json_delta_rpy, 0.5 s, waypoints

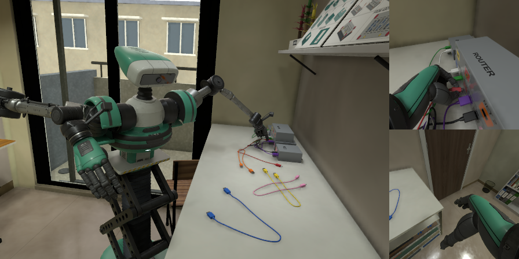R 416 -336 215, 15 44 -88, 94 -34 -1, 96, tips 15 -12 123, 21 106 124, 4 106 125, -13 107 122, -28 104 102. L 193 861 35, 40 35 -85, 67 -75 1, 0, tips 13 -38 124, 20 -57 126, 6 -45 63, -10 -43 56, -22 -42 51. Base. Camera 1019 -630 568, -68 67 -29, 69 72 5

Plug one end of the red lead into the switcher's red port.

{"right": {"position": {"x": -0.4, "y": -0.3, "z": 0.1}}, "left": {"position": {"x": -3.2, "y": -0.3, "z": 0.0}, "rotation": {"roll": -0.1, "pitch": 0.0, "yaw": 0.0}, "thumb": {"thumb_x": 3.0, "thumb_y": -8.0, "thumb_z": -2.0}, "index": {"index_x": -3.0, "index_y": 10.0, "index_z": -3.0}, "middle": {"middle_x": 0.0, "middle_y": 0.0, "middle_z": 0.1}, "ring": {"ring_x": -0.1, "ring_y": -0.6, "ring_z": -1.1}, "little": {"little_x": 0.5, "little_y": 0.0, "little_z": -0.1}}, "base": {"forward": -0.1, "left": -0.1, "turn_left": 0.0}}
